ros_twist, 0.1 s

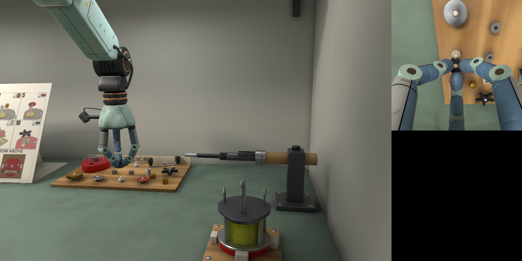R 590 191 69, 1 0 -100, 98 -21 0, 11, tips 0 -14 146, 12 6 146, -11 6 146. Base. Camera -31 -373 309, 86 47 -20, 47 -88 -3

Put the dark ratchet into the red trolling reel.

twist: {linear: {x: -0.003, y: -0.021, z: 0.093}, angular: {x: 0.00, y: 0.00, z: 0.00}}
gripper: {position: 0.001}
thumb: {thumb_x: 0.000, thumb_y: 0.000, thumb_z: 0.000}
index: {index_x: 0.000, index_y: 0.000, index_z: 0.000}
middle: {middle_x: 0.000, middle_y: 0.000, middle_z: 0.000}
cmd_vel: {linear: {x: 0.000, y: 0.000}, angular: {z: 0.00}}
